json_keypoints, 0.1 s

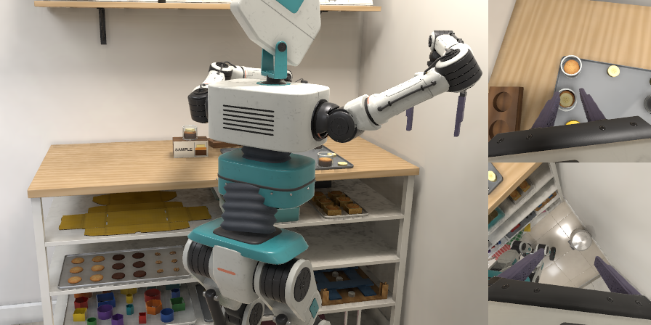R 340 -399 234, 0 0 -100, 0 -100 0, 128. L 685 226 80, 33 -15 -93, -42 -91 0, 50. Base. Camera -1274 -777 560, 81 53 -27, 55 -84 1
{"right": {"points": [339.6, -399.0, 354.1, 339.6, -325.0, 234.1, 339.6, -473.0, 234.1]}, "left": {"points": [645.8, 244.2, 191.9, 670.1, 194.4, 79.9, 699.6, 257.8, 80.0]}, "base": [0.0, 0.0, 0.000]}

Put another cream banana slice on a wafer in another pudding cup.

{"right": {"points": [339.7, -399.2, 353.9, 339.7, -325.2, 233.9, 339.7, -473.2, 233.9]}, "left": {"points": [641.0, 206.3, 190.5, 666.8, 153.1, 80.4, 698.9, 215.2, 80.1]}, "base": [-0.1, 0.0, 0.000]}
